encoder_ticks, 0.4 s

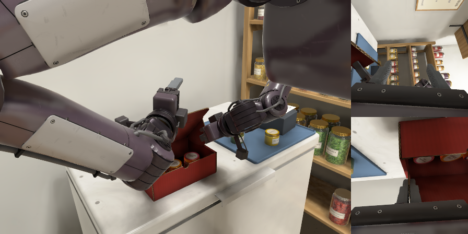R joints 62 19 -129 104 36 -82 91, 435 -8 966, 80 0 -60, -1 100 0, 3. L joints 20 76 -89 124 45 24 -52, 380 122 1146, 65 -75 11, -16 0 99, 76. Torso joints 916. Base. Camera -151 459 1363, 78 -48 -40, -55 -84 -6
2751,2263,580,3226,2458,1120,3080,3,2277,2916,1041,3457,2558,2320,1452,76,916,0,0,2048

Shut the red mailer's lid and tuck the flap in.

2747,2270,589,3227,2454,1127,3077,4,2302,2883,1003,3415,2577,2329,1456,76,915,0,0,2048
